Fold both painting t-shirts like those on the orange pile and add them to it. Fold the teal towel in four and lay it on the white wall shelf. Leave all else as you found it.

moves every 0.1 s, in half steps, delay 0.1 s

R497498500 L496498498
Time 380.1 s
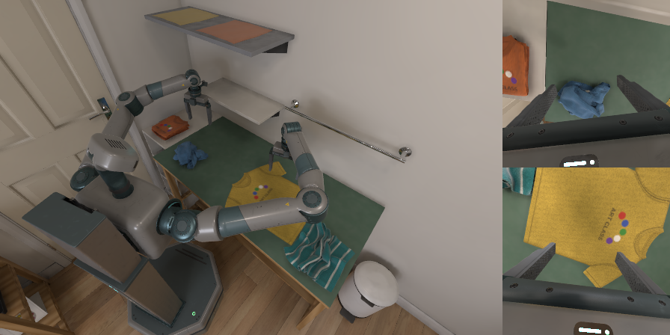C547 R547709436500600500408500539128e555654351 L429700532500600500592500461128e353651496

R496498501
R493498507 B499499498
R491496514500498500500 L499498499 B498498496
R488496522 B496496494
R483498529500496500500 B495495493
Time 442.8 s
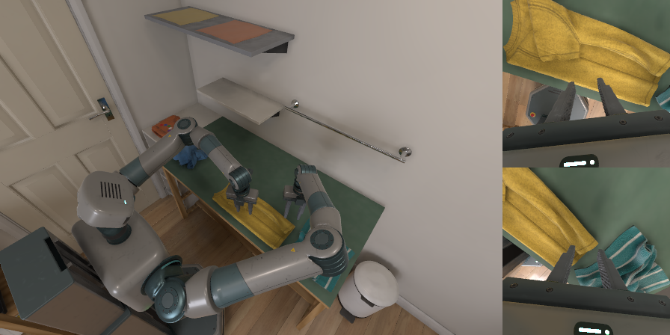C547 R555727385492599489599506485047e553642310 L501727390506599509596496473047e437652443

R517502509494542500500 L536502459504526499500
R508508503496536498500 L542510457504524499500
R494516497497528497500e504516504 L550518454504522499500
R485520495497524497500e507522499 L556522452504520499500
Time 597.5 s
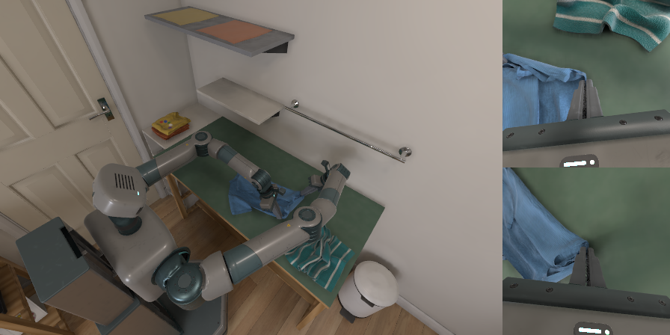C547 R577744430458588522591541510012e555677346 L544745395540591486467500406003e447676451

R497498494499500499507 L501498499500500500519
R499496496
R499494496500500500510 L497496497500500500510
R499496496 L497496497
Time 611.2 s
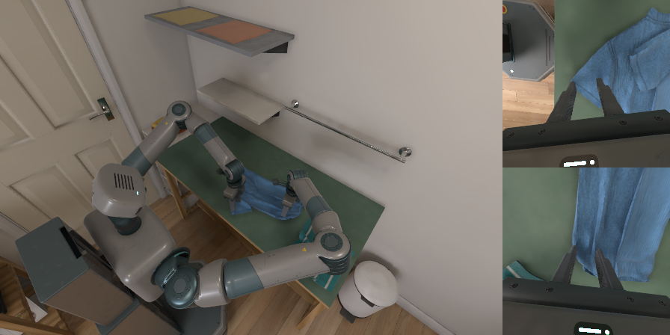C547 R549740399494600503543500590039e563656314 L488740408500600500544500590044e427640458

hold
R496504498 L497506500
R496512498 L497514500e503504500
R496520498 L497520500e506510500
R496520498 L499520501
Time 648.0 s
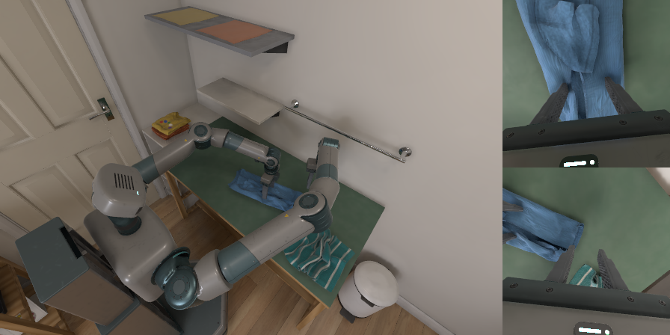C547 R584716419500600500598500482049e552645340 L531747435500600500548500588084e448660447

L500502506500500500505
L500502508
L501502507500500500506
L500502508
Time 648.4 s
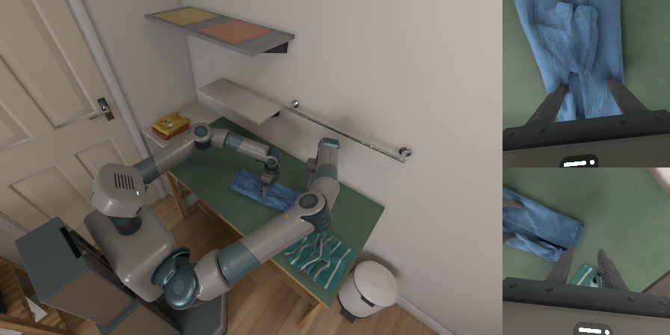C547 R584716419500600500598500482049e552645340 L531747436500600500548501588095e448661447

L501502507501500499506
L501502510
L502502509501500499505
L501502510
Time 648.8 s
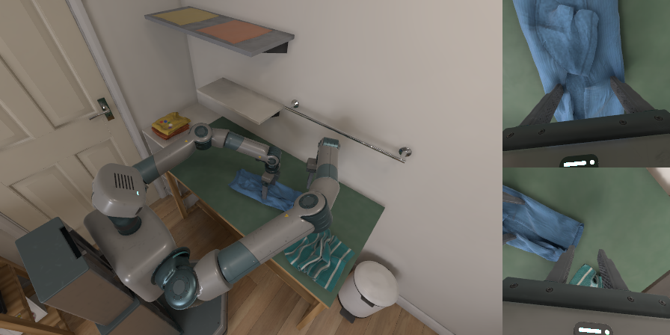C547 R584716419500600500598500482049e552645340 L532747437500600500548500588105e449661447

L501502507500500500500
hold
hold
hold
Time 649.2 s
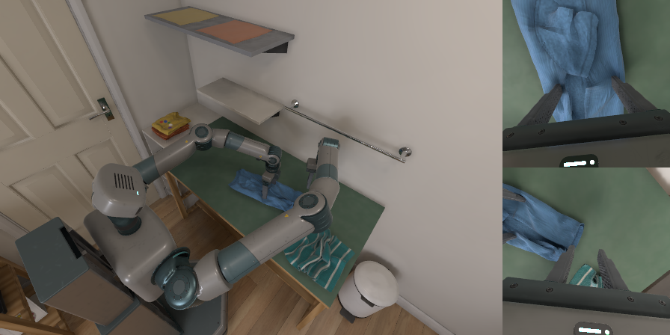C547 R584716419500600500598500482049e552645340 L532747437500600499548501588105e449662447

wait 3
R493500501500506500500 L497480503
R488502505500510500500 L497458503
R484504506500514500500 L497440503
R483504505500514500500 L497434500501502499493
R484504503500512500500 L496450493504512499494
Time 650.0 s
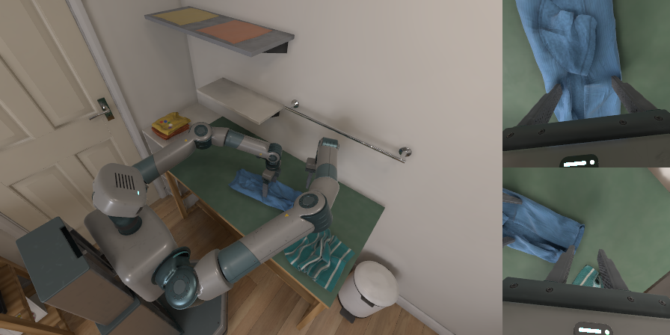C547 R583717420499600500597500476049e552645340 L532740438500600500548500588103e448657447

R488506505500508500500 L495468486506526500495
R491508505500506500500 L494482481508536500500
R491508505500506500500 L494486481510540502487
R490508504500508500500 L494486481511540501500
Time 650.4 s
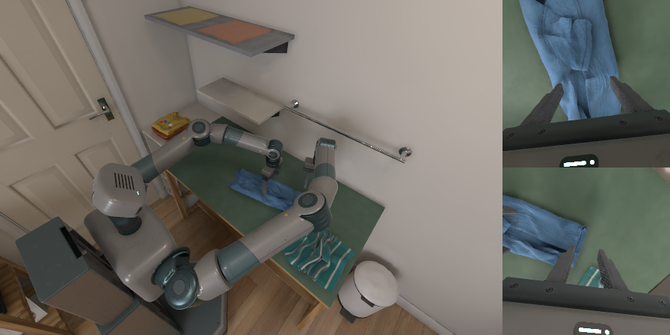C547 R581719421499600500596501471049e552646341 L532735436500600504560497580099e448654446

R490506504 L493486480510540502481e506484486
R490506504501506499500 L493484480510540502500
R490506504501506499500 L494486481510540502489
R490508504500508500500 L494486481508540500500
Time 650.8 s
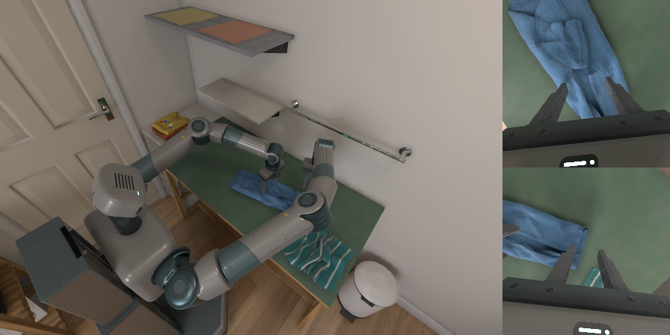C547 R580720422499600500594501467049e552646341 L531732432501600510578493562074e448650444

R491508505500506500500 L495486480510538499493
R491508505500506500500 L494486481510538499500
R490508504499506499500 L494486478510540502494
R491508502499506499500 L495486480510540502500
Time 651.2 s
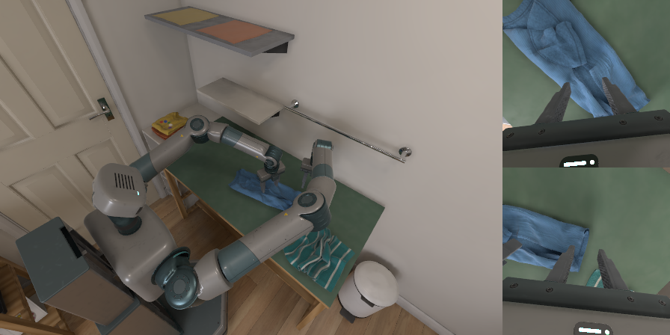C547 R579722423499600500593501463049e551647342 L531730429504599515590490542061e448647443

R490508504500506500500 L494486478510540502494
R493506504500506500500 L495486480510540499500
R490506504500508500500 L495486480508540500493
R490506504 L495486480510540502500
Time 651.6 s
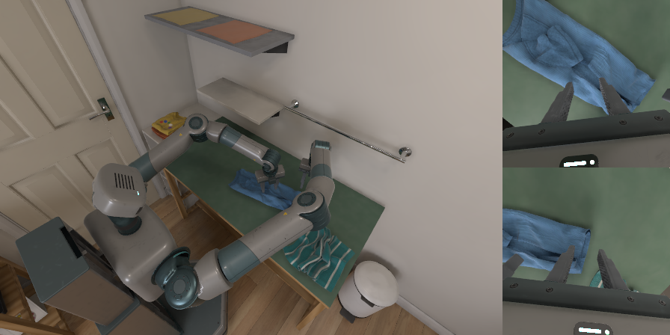C547 R578724423499600500592500460049e551647343 L530728425507598520598489518048e447645442

R490506504500506500500 L495486483510536502500
R494504503 L495490486507526502500
hold
hold
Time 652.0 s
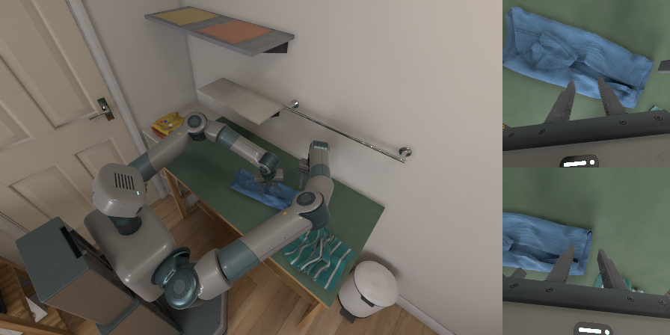C547 R577725424499600499590500457049e551648343 L530726423511597523599490498048e447643442

hold
hold
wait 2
R496496496 L497498497 B501499501
R495498494501502499500 L496498496 B501497502
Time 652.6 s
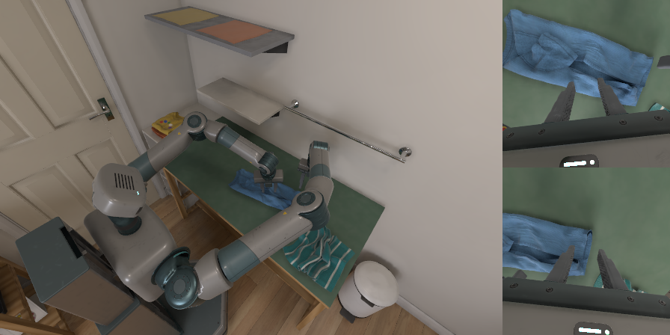C547 R577725424499600500590500457049e551648343 L530726423511597523599490497048e447643442

R495498491e499492499 L495498494499502499500 B502496504
R494498487500504500500e499494496 L493498493 B503495505
R491496487 L490498492501504499500 B504494506
R488498487500504500500 L489498491500504500500 B504493507
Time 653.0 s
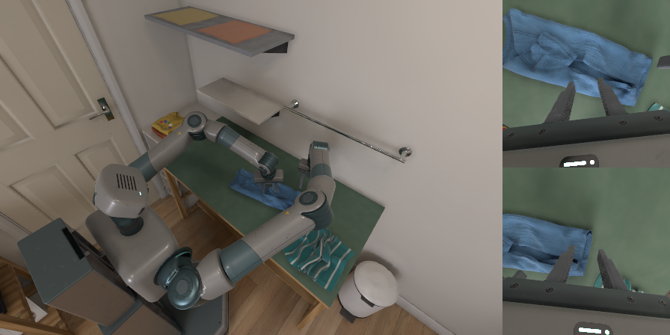C547 R577725424500600500590500456049e554646343 L530726423511597523599489498048e447643442

R490498482 L489498488500504500500 B504492508
R488496478500504500500 L488498487500504500500 B505490509
R486496475500504500500 L487498485500504500500 B506489510
R487498474500506500500 L485498484500506500500 B506489511
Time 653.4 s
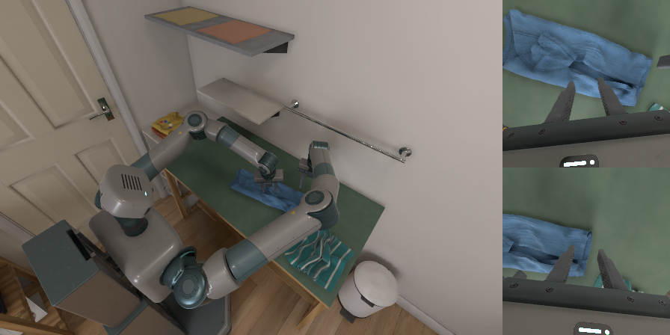C547 R577725424500600500590500457049e559644342 L530726423511597523599489498048e448642442

R484500474500506500500 L485498484500506500500 B506488512
R483496472500506500500 L484498482500506500500 B507487513
R483496469500506500500 L484498479500506500500e496490498 B508487514
R485498468500506500500 L484498479500506500500e497494500 B508487514
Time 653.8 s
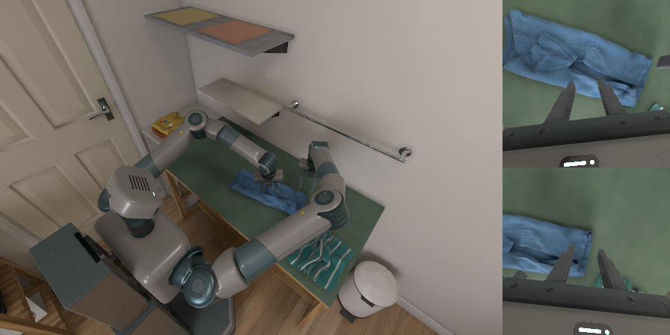C547 R577725425500600500590500457049e566642341 L530726423511597523599489498048e448641443

R483500467499508501500 L483498481500508500500e496494501 B508486514
R483496467500508500500 L481498479500508500500 B508485514
R482498465500508500500 L483498478500508500500 B508485515
R482498465500508500500 L483498478500506500500 B508485515
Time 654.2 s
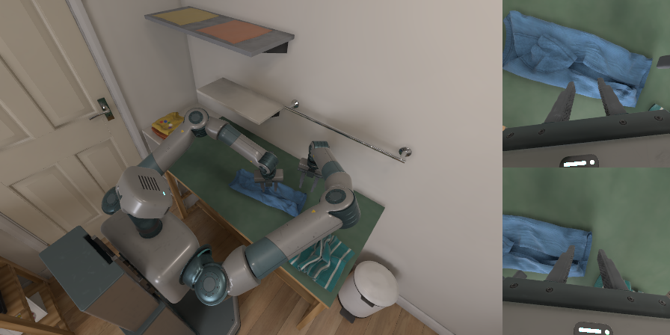C547 R577725425500600500590500457049e574640341 L530727423511597523599489497048e449639443

R480498466500508500500 L481498479500506500500 B508485515
R482496468500508500500 L480498478500506500500 B508485515
R483498467499506501500 L481498476500508500500 B508485515
R483498467499506501500 L483498478500508500500 B508485514
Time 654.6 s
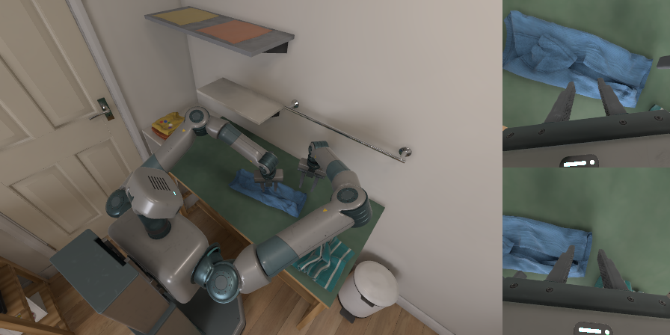C547 R577725425500600500590500457049e581638342 L530726423511597524599489498048e449638444

R483498467500506500500 L484498479500508500500 B508486513
R485496468500506500500 L484498479500506500500 B507487513
R482496471499506499500 L483498481499506499500 B507487513
R483496472499506499500 L484498482499506499500 B507488513
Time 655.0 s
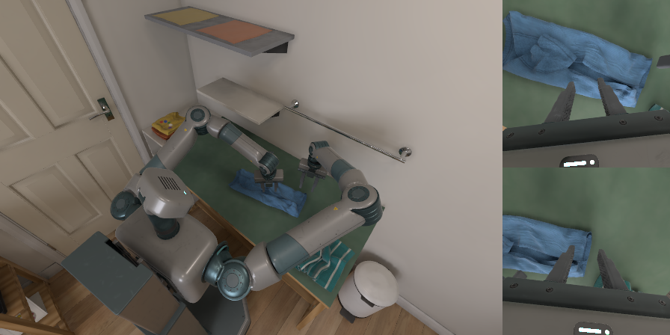C547 R577725425500600500590500457049e588637343 L530727423511597524599489498048e450637445

R484498474500506500500e502492485 L485498484500506500500 B507488511
R487500477500506500500 L487498485 B506489510
R489498475 L488498484500504500500 B505490510
R488496478500504500500 L489498485500504500500 B504492509
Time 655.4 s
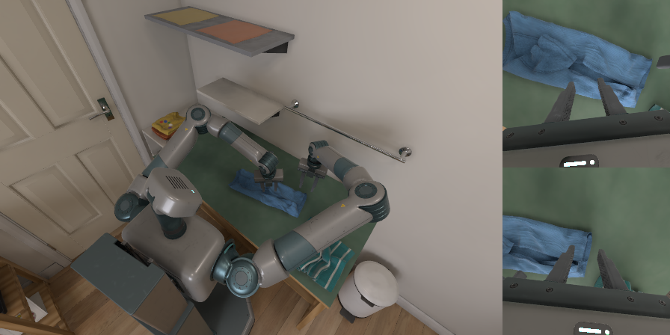C547 R577725425500600500590500457049e594635344 L531727424511597524599489498048e450637445

R488496481500504500500 L486498488500504500500 B504493507
R489498485 L489498491500504500500 B503494506
R494498487500504500500 L492498491 B503495505
R493498490 B502496504
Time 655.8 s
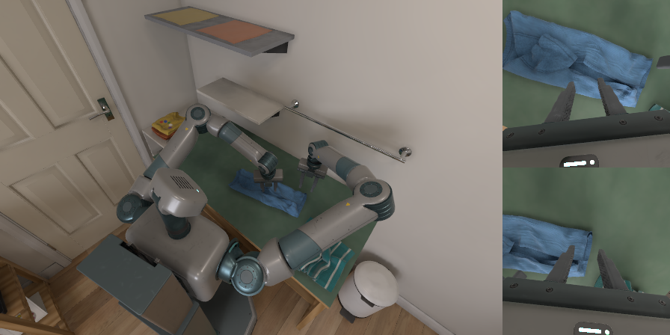C547 R577725425500600500590500457049e597635345 L530727423511597523599489497048e450636445

L495498494500502500500 B502497503
R495498494
hold
hold
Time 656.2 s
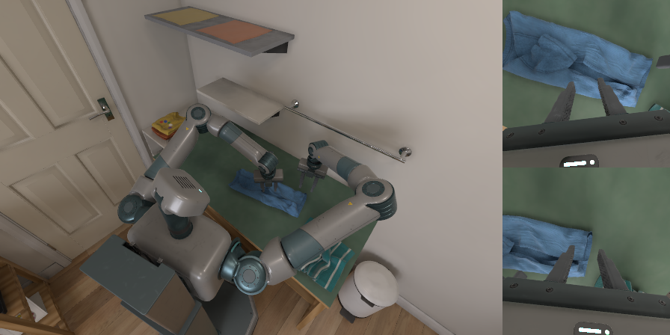C547 R577725425500600500590500456049e598635345 L530726423511597523599489497048e450636446

hold
hold
R494504503496500501500 L513502488503510503500
R491508505494500503500e502522523 L530506476506520503500
R490512507493500504500e501530531 L543508467507526505500
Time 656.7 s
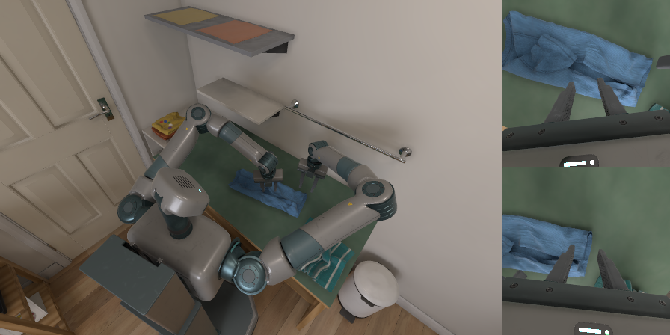C547 R577726425499600499590500456049e598636347 L531727423511597524599490494048e453637444

R490514507491500505500e503534530 L547510466507528505500
R491512508491500505500e497528532 L546510464508528506500
R488512508490500504500 L546508464507530505500
R488512508491500502500 L544508465507530505500
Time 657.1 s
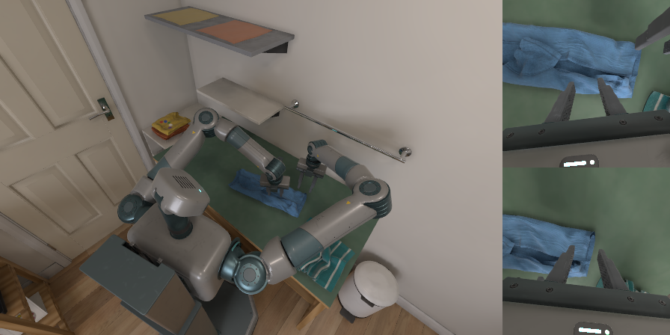C547 R575728426496600494590500456049e597640351 L540729417512596526597494477048e462639439

R488512508491500502500 L546508467507528505500
R488516505494500503500 L548516470504522504500
R487522504 L549522474498514504500
R487526501 L551526479496510504500
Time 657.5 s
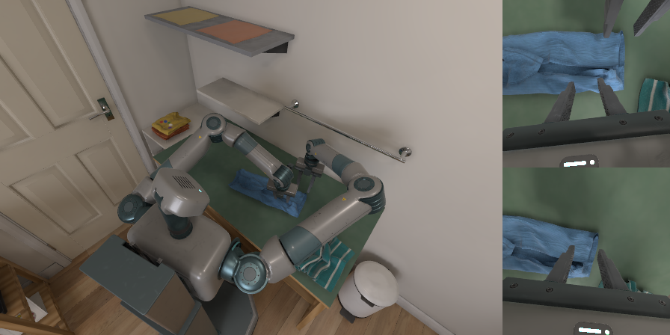C547 R574731428495599489590500456049e596642355 L548731411513595527593498462048e470642433

R486526502 L549526480496508504500
R486526502 L548526478496508504500
R487526501 L546524480494506503500
L532516485496504501500
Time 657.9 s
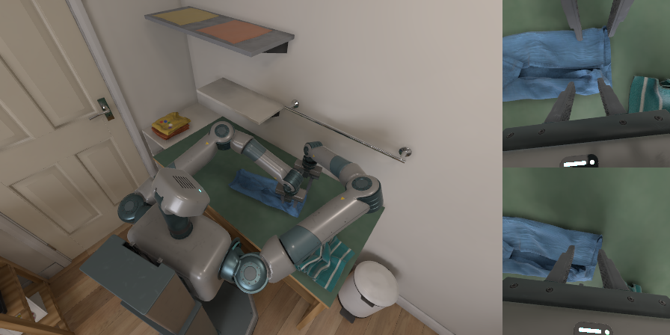C547 R572736428495599489590500456049e596644357 L557736408511597523591500458048e478649429

R494508500
L503500497
hold
hold
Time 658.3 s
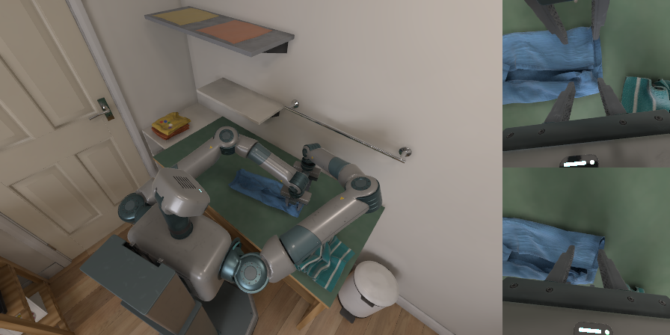C547 R571738428495599489590500456049e596645357 L560738406511597522590500457048e479650428

hold
hold
hold
R499498501
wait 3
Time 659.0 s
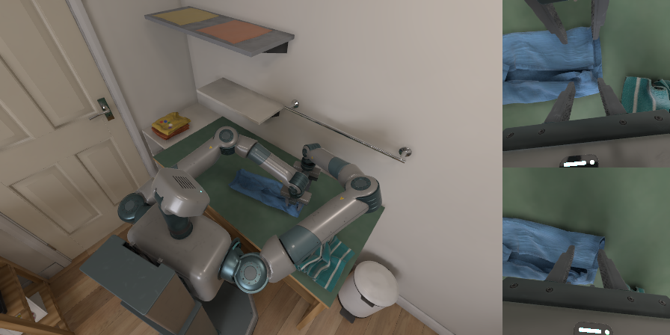C547 R571738429495599489590500456049e596645358 L560738406511597522590500457048e479651428

R497506500 L497506500
R499514499 L497514500
R499522499 L499522499
R499524499 L499524499
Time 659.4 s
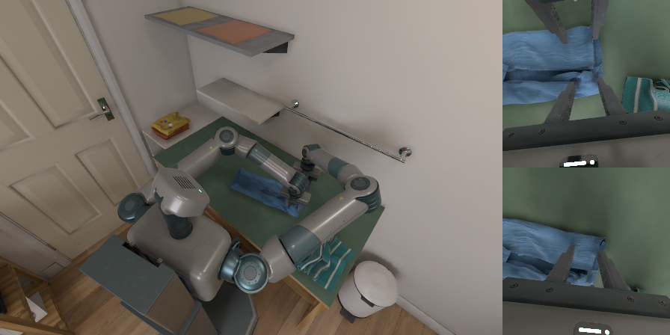C547 R571740429495599489590500456049e596646358 L560740406511597522590500457048e480652428

R496524498 L499524499
R497524500 L497522500500500500500
R497524500 L499522499
R499524499 L499522499
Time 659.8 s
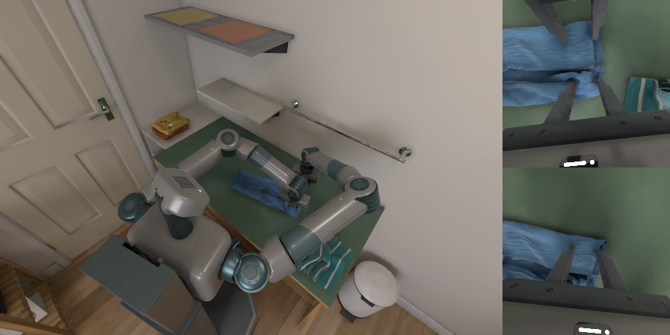C547 R571745429495599489590500456049e597649359 L560744406511597522590500457048e480654428

R499516499
L497506500
R499502499500500500497
R499502499500500500496
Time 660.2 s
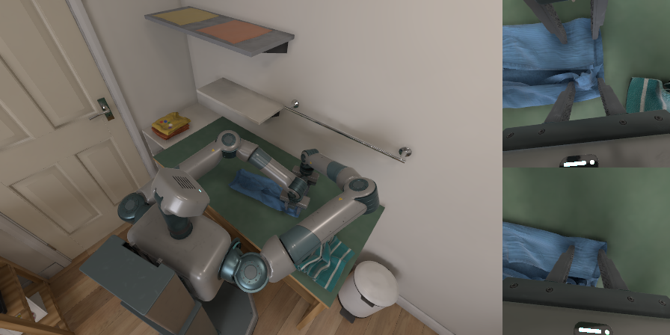C547 R571747429495599489590500456047e597650359 L561746406511597522590500457048e481656428

hold
R497502497500500500503
hold
hold
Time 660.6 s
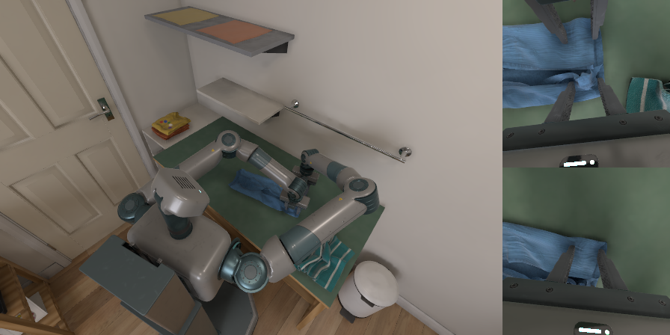C547 R571747429495599489590500456048e597650359 L561746406511597522590500457048e481656428

hold
R499502499500500500490 L497500500500500500490
R499502499500500500490 L497500500500500500490
hold
hold
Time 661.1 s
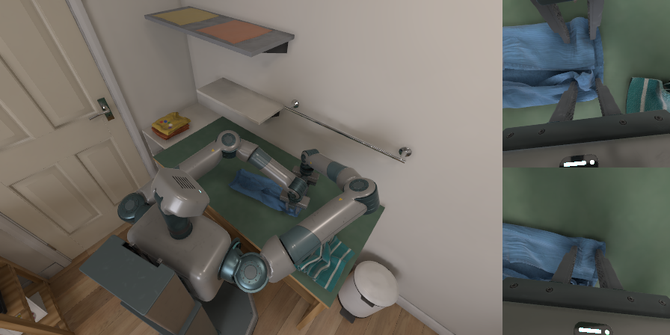C547 R571747429495599490590500456039e597650359 L561746406511597522590500457038e481656428

R497502500500500500494 L497500500500500500495
hold
hold
hold
R497502497497500500492 L497500500500500500492
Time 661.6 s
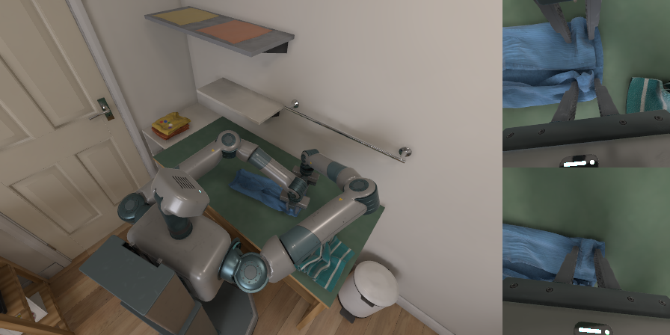C547 R571747429495599490590500456033e597650359 L560746406511597522590500457034e481656428

hold
hold
R499502499500500500500
R499502499500500500493 L497500500500500500493
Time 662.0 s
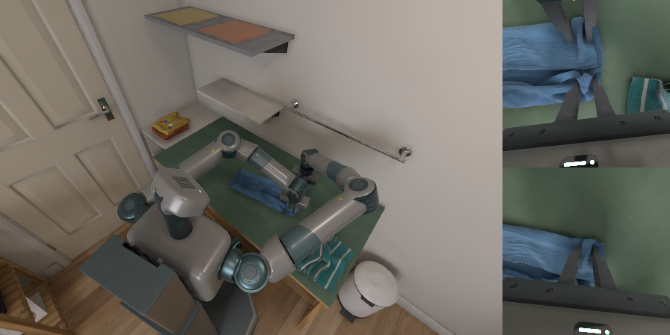C547 R571747429495599489590500456026e597650359 L560746406511597522590500457026e481656428

hold
R499504499500500500492 L499502501500500500492
hold
R499504499500500500494 L497502500500500500494
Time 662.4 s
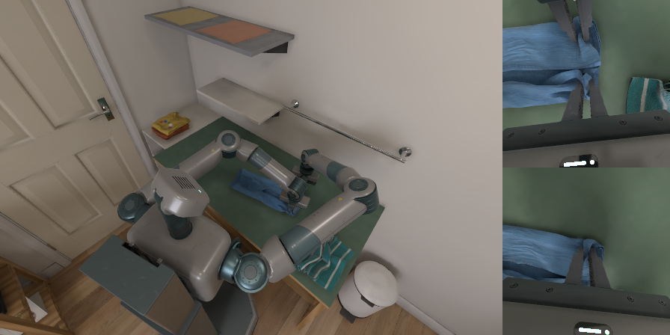C547 R571747429495599489590500456013e597650359 L560746406511597522590500457013e481656428

R499504499500500500494 L497502500500500500494
hold
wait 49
R496492498 L497492500
R496482498 L496482501
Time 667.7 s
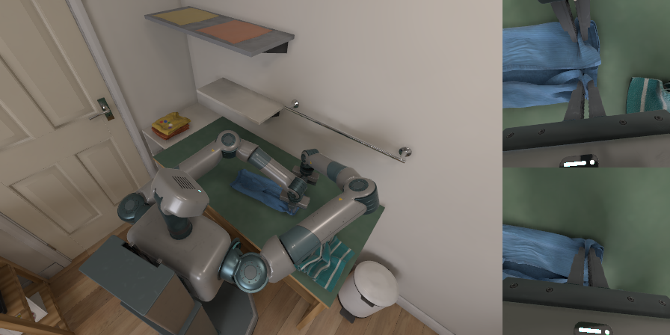C547 R571746429495599489590500456008e597650359 L560746406511597522590500457008e481656428

R494472500 L496472501
R494466500 L494468500
R493464501e491482505 L492464497
R493464504 L490464498
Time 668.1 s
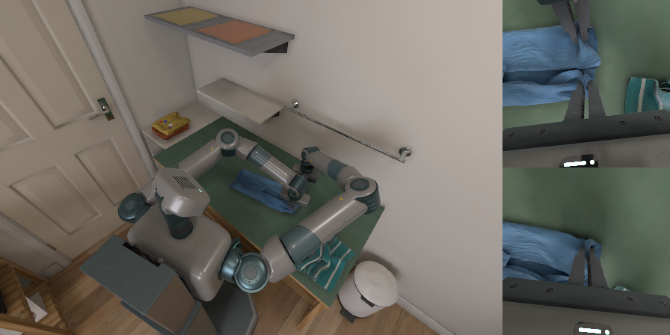C547 R571742429494599489590500456007e597647358 L560742406511597522590500457008e479653429

R493464507 L489464499
R492464510 L487466498
R492464510 L486466496
R494466508 L488466495e492478500
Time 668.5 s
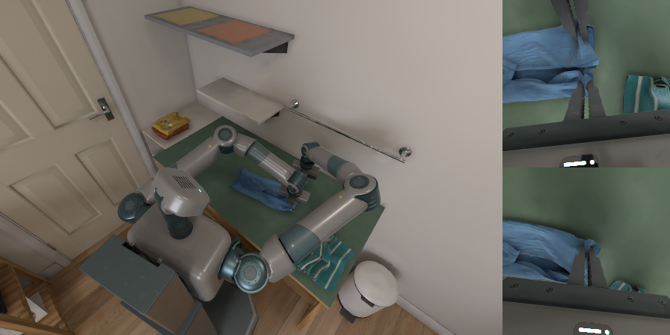C547 R570736430494599489590500456007e595644359 L558736406511597522590500457008e478649429

R494474505 L490476498
hold
L496496498
hold
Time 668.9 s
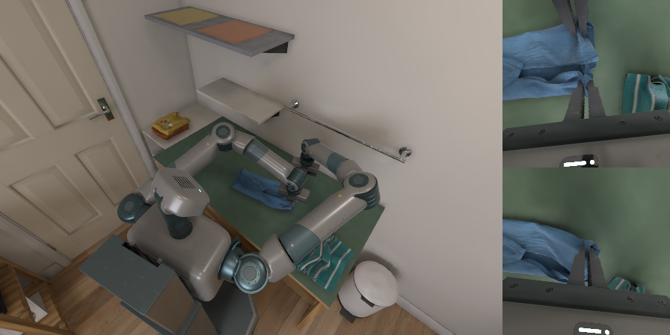C547 R569733431494599489590500456007e594642359 L557733406511597522590500457008e477646429

hold
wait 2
R488482505504500496500 L487482501501500499500
R480464510509500495500 L476464506506500497500
R471450516513500494500 L468450510507500496500
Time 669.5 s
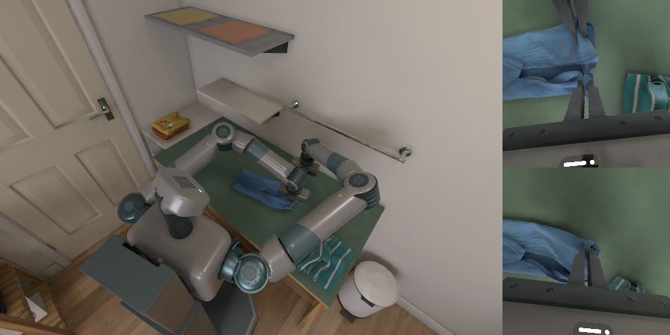C547 R569732431495599490590500456007e594641359 L557732407511597522590500457008e475644430

R468446518513500494500 L463446509507500496500
R462448521512500495500 L461450514506500497500
R459452523509500495500 L457452518506500497500
R453454526509500495500 L452454522506500497500
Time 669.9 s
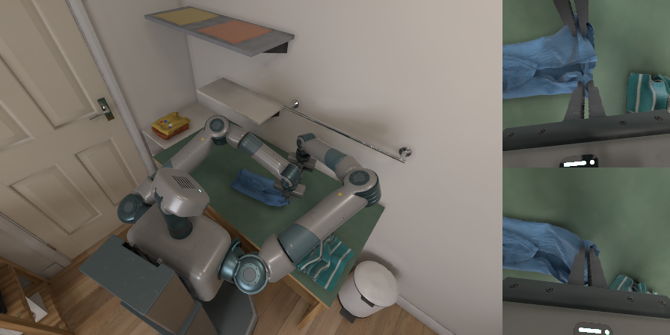C547 R563723434498600497590500456007e591635359 L551723409513595527590500456008e469637432

R451454526509500495500 L449454521506500497500
R451454526510500496500e469468517 L448456523506500497500
R451454526509500498500 L449456524507500496500
R446462530509500495500 L445464526507500496500
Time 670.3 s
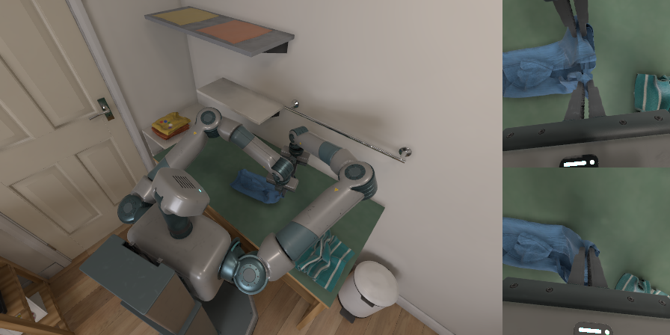C547 R555716439501600501590500456007e586630361 L543716413515594531590499456008e461631435

R440470532507500493500 L439470528507500496500e442468523
R436476536509500492500 L435476532506500495500
R433478536509500492500 L433478533507500493500
R433478536509500492500 L433478533507500493500
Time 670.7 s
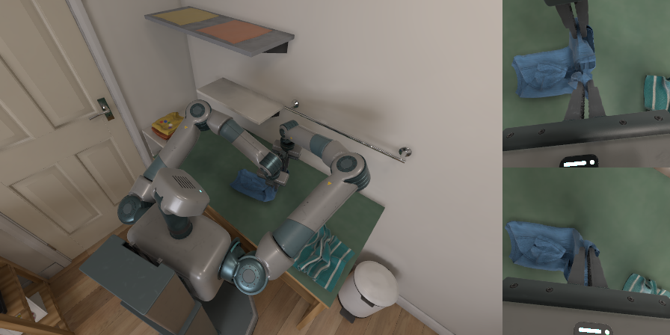C547 R545711444504600505590498456007e579625367 L533711419519592535590498456008e450625439

R435482535509500492500 L433482531506500495500
R440494532506500492500 L439494528505500493500
R445508528505500493500 L442508525
R449520527505500493500 L445520523502500496500
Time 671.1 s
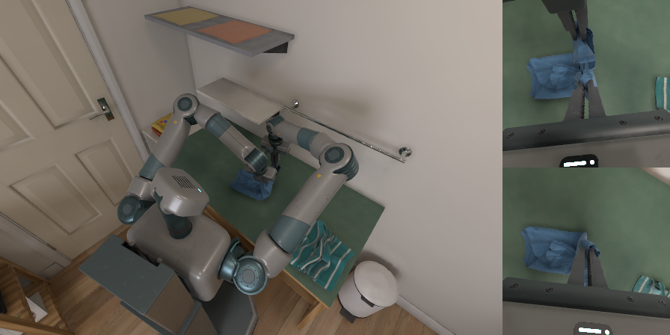C547 R535709450509599509590496456007e571623373 L522709424523589538590496456008e439623444

R451524526505500493500 L447524521502502496500e449512527
R451524526505500493500 L448526520500502494500e448512526
R449524524 L448524520502500493500e449514527
R449522524503500494500 L448524520e450518529
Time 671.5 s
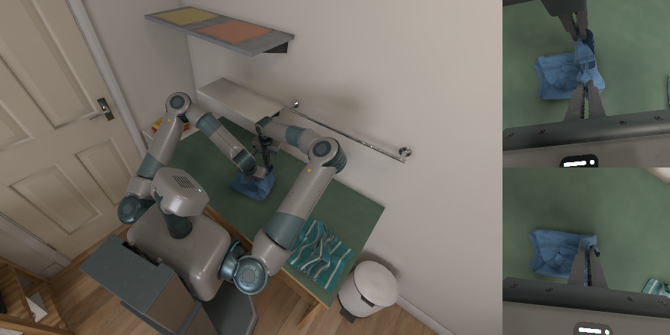C547 R526713454512599510590493456007e563623380 L514713429526588539589494455008e430625449

R452526524503500494500 L448526520502500496500e450522529
R454534523502500493500 L451532520500502494500e447530531
R455540522500500492500 L452540519499502493500e444538534
R455544522499500490500 L454546517496502493500e446546535
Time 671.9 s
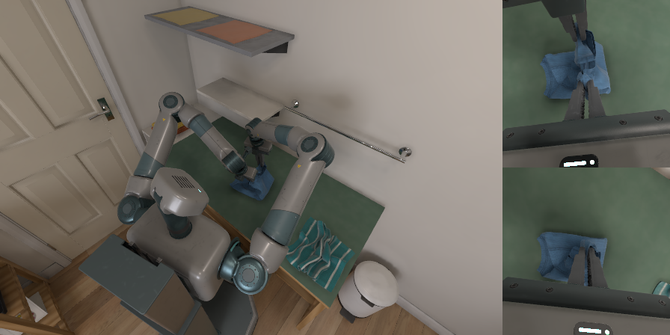C547 R518718458515598510589491456007e555625387 L505718433530587540589491454008e421629453

R458548522499500490500 L454548517495502491500e440550535
R458548522499502490500 L454546517495502491500
R459548521496502490500 L455548516495502491500
R461548519495502488500 L460548515492504491500
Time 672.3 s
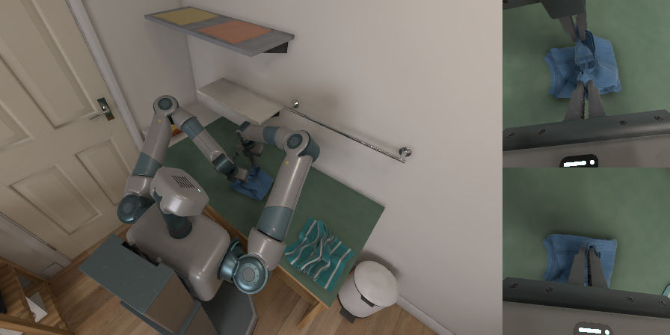C547 R510726462521597508588485456007e545630395 L498726436535586537587485454008e411637459

R467550517492500488500 L465550512491504490500
R471550516491500487500 L468550513488504489500
R474548513489502488500 L471548510488504489500
R483532508493502490500 L480534505
